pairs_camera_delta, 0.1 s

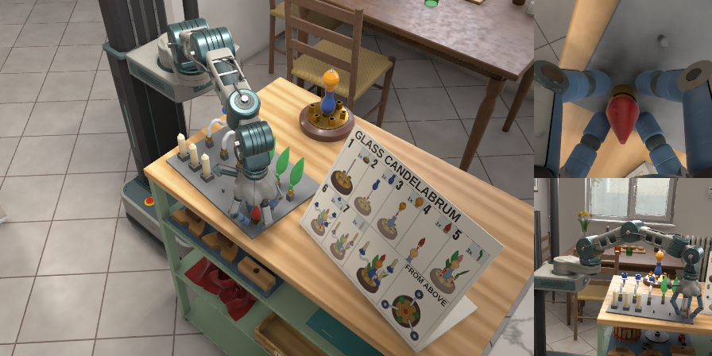R -27 96 1312, 0 69 72, 89 -33 32, 40, tips 0 -29 157, 29 0 157, 0 30 157, -29 0 157. Base. Camera 1042, 0 -69 -72

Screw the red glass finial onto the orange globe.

position x=+0 y=+0 z=+0 grip=-10 thumb thumb_x=+0 thumb_y=+7 thumb_z=-3 index index_x=-12 index_y=+0 index_z=-4 middle middle_x=+0 middle_y=-12 middle_z=-4 ring ring_x=+12 ring_y=+0 ring_z=-4 | base forward=+0 left=+0 turn_left=+0.0
